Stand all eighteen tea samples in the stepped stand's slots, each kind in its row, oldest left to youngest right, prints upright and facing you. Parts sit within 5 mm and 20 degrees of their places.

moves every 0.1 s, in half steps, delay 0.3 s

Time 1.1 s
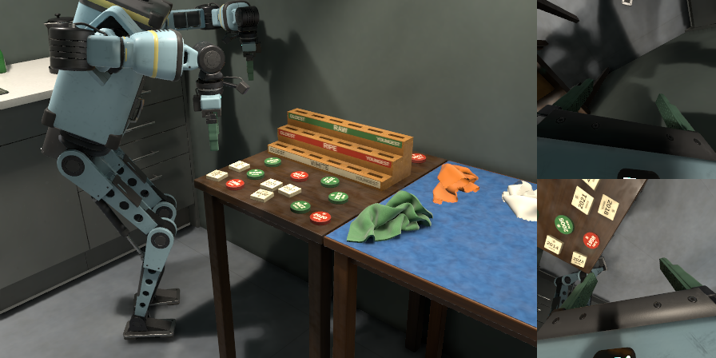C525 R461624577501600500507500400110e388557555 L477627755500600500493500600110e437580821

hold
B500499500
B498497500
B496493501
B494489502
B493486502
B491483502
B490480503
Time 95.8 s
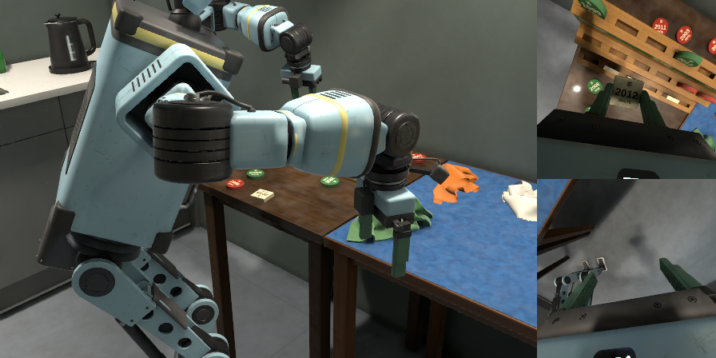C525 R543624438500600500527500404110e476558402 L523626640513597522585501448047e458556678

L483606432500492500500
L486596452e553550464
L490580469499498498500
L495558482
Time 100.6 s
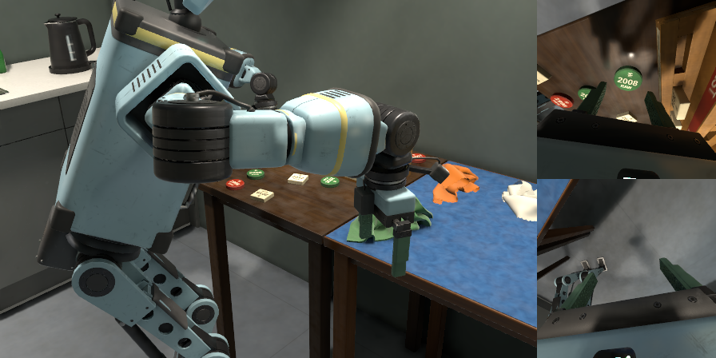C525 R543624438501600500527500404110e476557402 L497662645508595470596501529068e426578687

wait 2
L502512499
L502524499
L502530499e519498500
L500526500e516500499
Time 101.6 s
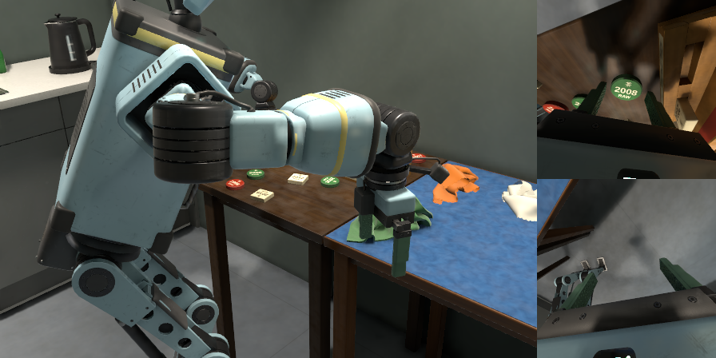C525 R543624438501600500527500404110e476557402 L497669645508595470596501529068e429578687

hold
L500500500500502500474
hold
hold
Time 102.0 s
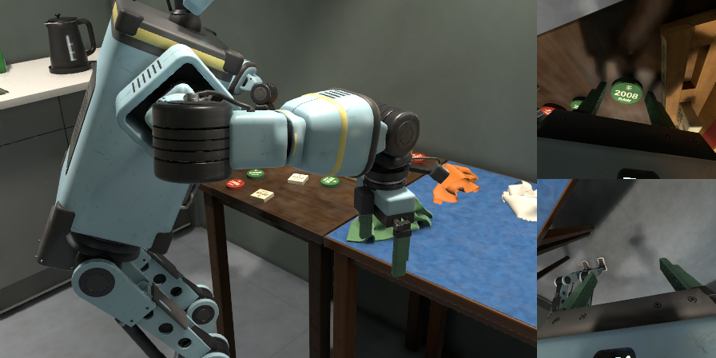C525 R543624438501600500527500404110e476557402 L497670645508595470596501529068e430579687

hold
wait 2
L502484499
L504466500503500501500
L514448503511504498500
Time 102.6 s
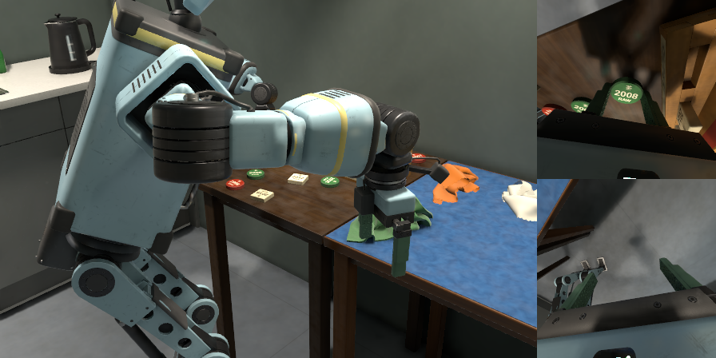C525 R543624438501600500527500404110e476557402 L497670645508595470596501528053e430579687

L528440506520512494500
L540438508535520492500
L546444509546524490500
L549452509551526487500e561470492
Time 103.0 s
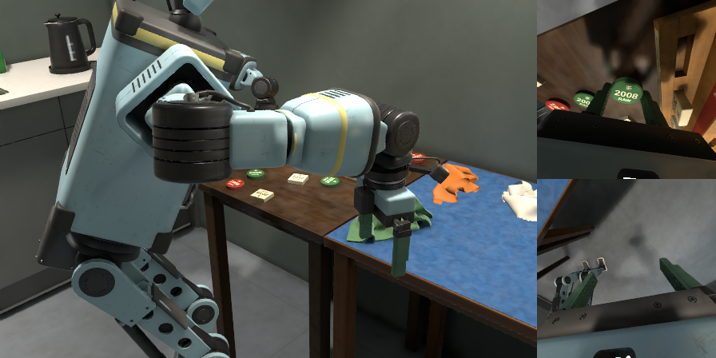C525 R543624438501600500527500404110e476557402 L498663645508596473596499527053e429577687

L547460510552526488500e565470490
L545462512554526487500
L546464509554528487500
L546466509551528487500
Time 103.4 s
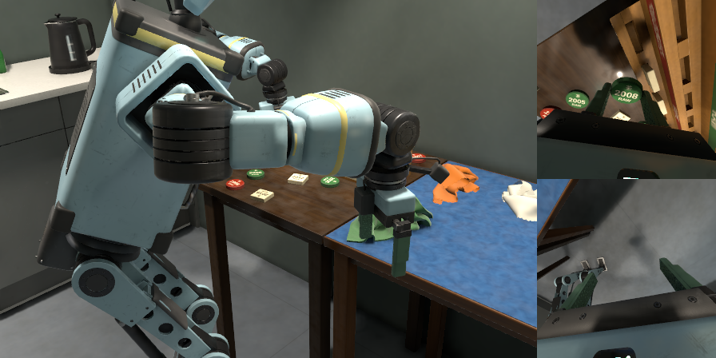C525 R543624438501600500527500404110e476558402 L506652646513599497599488511053e438572686

L547466510551528487500
L545466512552528488500
L547466510554526487500
L551466513554526487500
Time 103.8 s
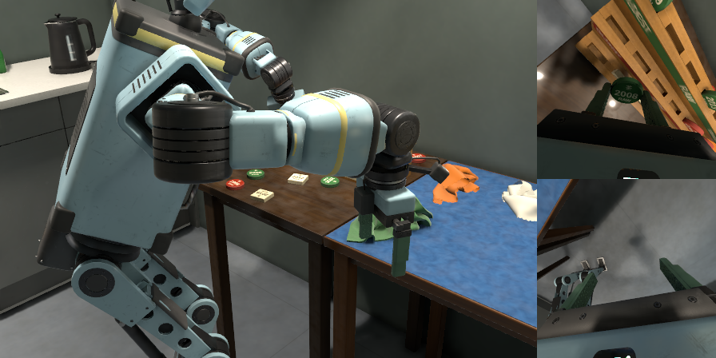C525 R543624438501600500527500404110e476558402 L516645649525592531596479484053e451568682

L554466513551528487500e541506479
L560466516551528487500e537510479
L566470518551526487500e535516480
L565482520543522489500e523530488
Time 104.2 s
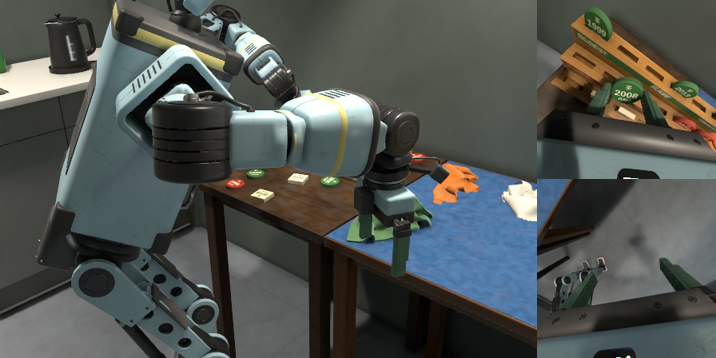C525 R543624438501600500527500404110e476558402 L526637651543571556588481456053e463566677

L559494522531516492500e510540496
L543504520518510495500e503528501
L526512514510506496500
L513514509
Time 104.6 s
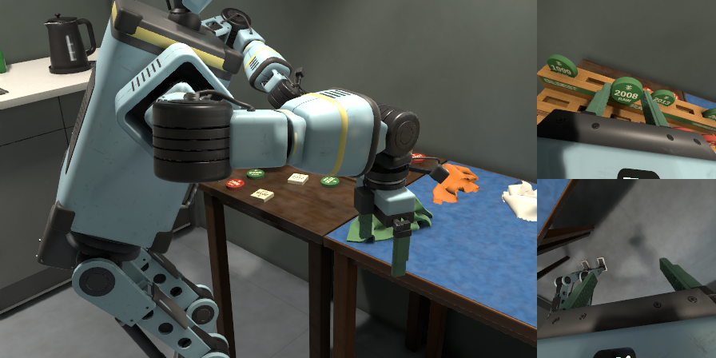C525 R543624438501600500527500404110e476557402 L542630655562540567575495434053e470570674

L505512504
L503506501501500502500
hold
L500500500500500500500
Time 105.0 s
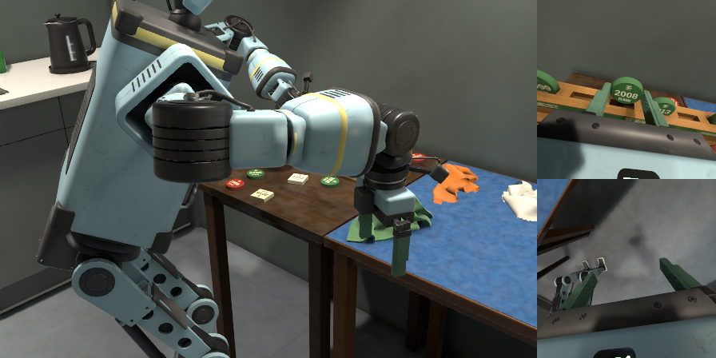C525 R543624438501600500527500404110e476557402 L548632658567531567571499430053e471574673

hold
hold
L498506501
L498512501499500498500
L499512503
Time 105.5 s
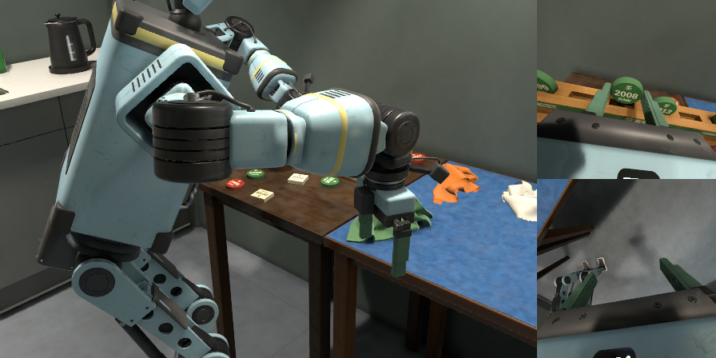C525 R543624438501600500527500404110e476557402 L549633658567531567571500430053e471575673

L500512500e497516502
L500512500e493520504
L500514500e495518503
L500514500e497512502
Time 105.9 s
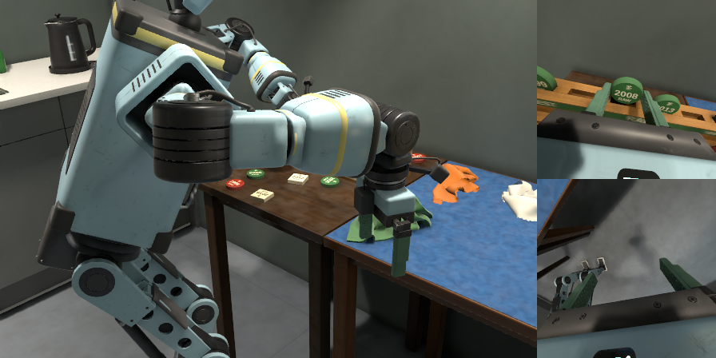C525 R543624438501600500527500404110e476557402 L548635658567531567571499430053e471576673

L500512500
L500508500
hold
hold
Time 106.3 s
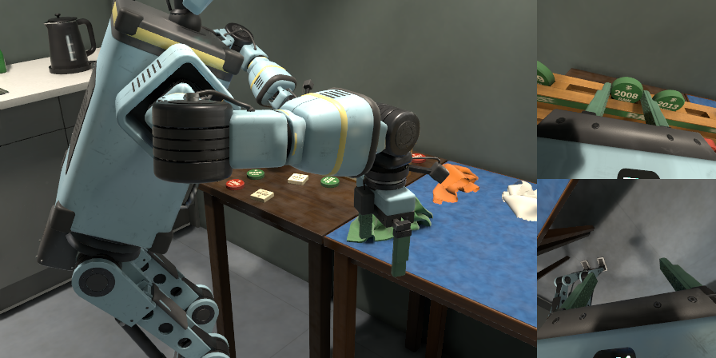C525 R543624438501600500527500404110e476557402 L548638658567531567571499430053e470580673

L500500500500500500510
L500500500500500500509
hold
hold
hold
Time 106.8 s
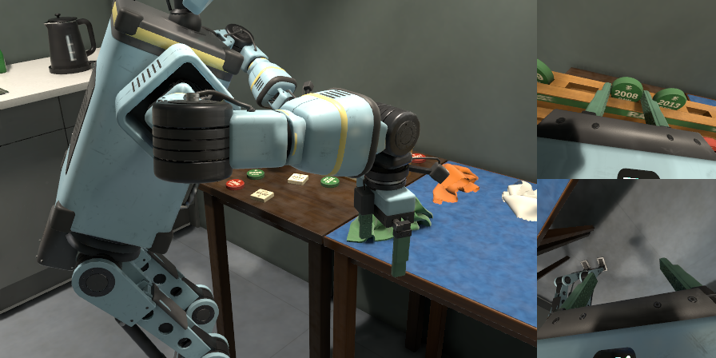C525 R543624438501600500527500404110e476557402 L548638658567531567571499430057e471580673

hold
L494490494
L486480485
L477466475
L468458468
L468456468
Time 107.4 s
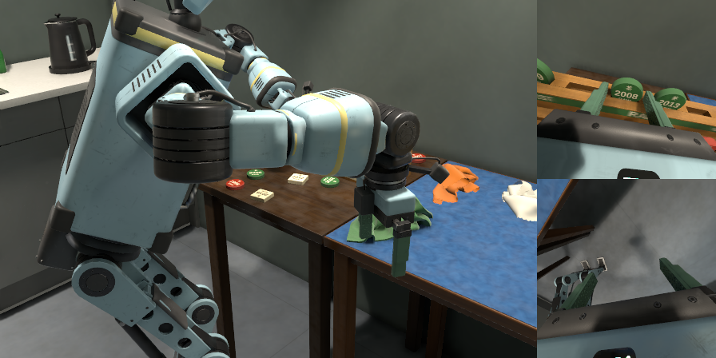C525 R543624438501600500527500404110e476557402 L548638658567531567571499430062e470580673

L470460472
L478468476
L485478484
L493490493
